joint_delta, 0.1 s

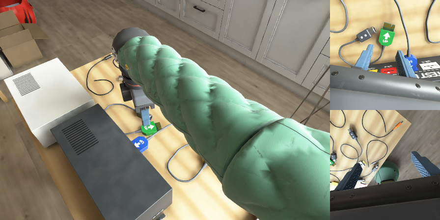R joints 100 38 -87 91 -83 98 -126, 847 -172 275, 0 0 -100, 0 -100 0, 110. L joints 99 44 -107 101 94 -78 -101, 797 206 83, 0 0 -100, -38 92 0, 51. Torso joints 639. Camera 693 594 556, 7 -65 -76, -100 -9 -2

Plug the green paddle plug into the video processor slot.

L497500500499498502500495
